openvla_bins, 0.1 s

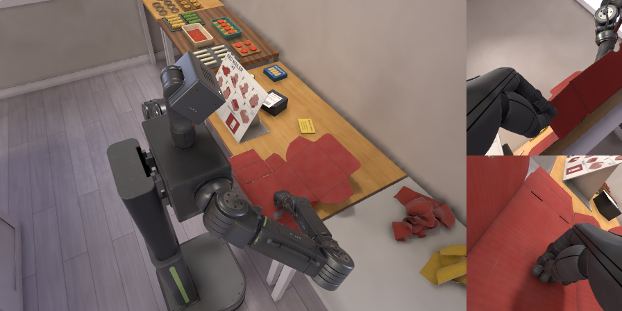R 190 214 1197, -1 59 81, -31 -77 56, 0, tips 11 51 99, 17 35 101, 4 34 100, -10 42 102, -23 44 92. L -72 93 1247, 84 28 46, -53 59 61, 0, tips 10 -38 101, 19 -38 104, 2 -42 106, -10 -42 102, -23 -44 92. Base. Camera 1884, 1 -64 -77

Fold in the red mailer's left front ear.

128 128 128 128 128 128 1 127 124 129 129 130 129 127 129 128 128 128 128 128 128 128 128 128 128 128 128 128 0 128 128 128 128 128 128 128 128 128 128 128 128 128 128 128 128 128 128
